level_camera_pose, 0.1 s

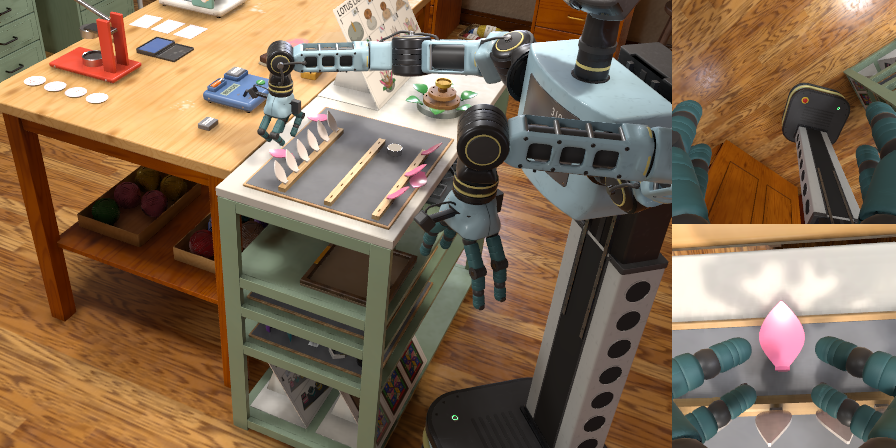R -107 1009 1734, 0 100 -1, 48 1 88, 38, tips 19 -27 111, 19 27 112, -19 27 112, -19 -27 112. L 203 729 896, 0 100 0, -48 0 88, 112, tips 19 66 131, 19 -66 131, -19 -66 131, -19 66 131. Base. Camera 1918, 2 59 81, 100 -3 0
R473752683500600499548501588038t500500500i500500500m500500500r500500500 L551682474500600500452500588112t500500500i500500500m500500500r500500500 B500500500

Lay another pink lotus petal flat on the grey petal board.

R473753683500600499548501588037t500499500
